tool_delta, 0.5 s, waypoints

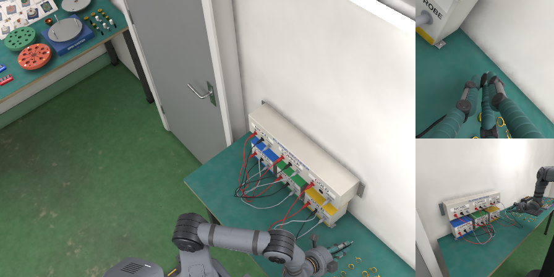R 304 1699 675, 72 48 50, 39 -88 27, 15. Base. Camera 2564, -11 80 59, 99 14 0

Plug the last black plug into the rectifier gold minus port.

R614627391500501499485 B500500500
